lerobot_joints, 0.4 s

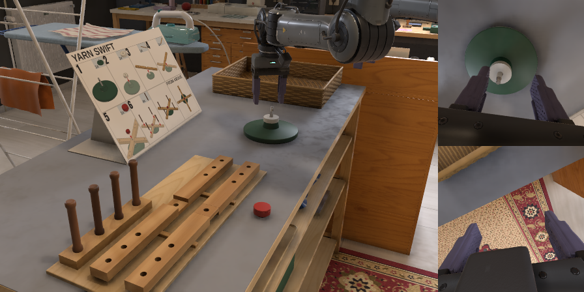R joints -13 -9 33 110 -10 -94 -24, 300 -401 145, 0 0 -100, 0 -100 0, 94. L joints -2 1 -27 92 -11 -90 -4, 373 57 115, 0 0 -100, 67 74 0, 60. Torso joints 650. Base. Camera -276 1023 503, 59 -69 -42, -76 -65 0
{"right_j1.pos": -12.5, "right_j2.pos": -9.1, "right_j3.pos": 32.9, "right_j4.pos": 109.7, "right_j5.pos": -9.5, "right_j6.pos": -94.3, "right_j7.pos": -24.5, "right_grip.pos": 100, "left_j1.pos": -1.6, "left_j2.pos": 0.8, "left_j3.pos": -27.2, "left_j4.pos": 92.1, "left_j5.pos": -10.9, "left_j6.pos": -90.1, "left_j7.pos": -4.0, "left_grip.pos": 64, "t1.pos": 650.0, "forward.pos": 0.0, "left.pos": 0.0, "turn_left.pos": 0.0}

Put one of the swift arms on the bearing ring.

{"right_j1.pos": -12.6, "right_j2.pos": -9.1, "right_j3.pos": 32.8, "right_j4.pos": 109.7, "right_j5.pos": -9.5, "right_j6.pos": -94.3, "right_j7.pos": -24.4, "right_grip.pos": 100, "left_j1.pos": -11.4, "left_j2.pos": 1.9, "left_j3.pos": -9.0, "left_j4.pos": 101.2, "left_j5.pos": -21.2, "left_j6.pos": -89.6, "left_j7.pos": -21.2, "left_grip.pos": 57, "t1.pos": 650.0, "forward.pos": -0.1, "left.pos": -0.1, "turn_left.pos": 0.0}
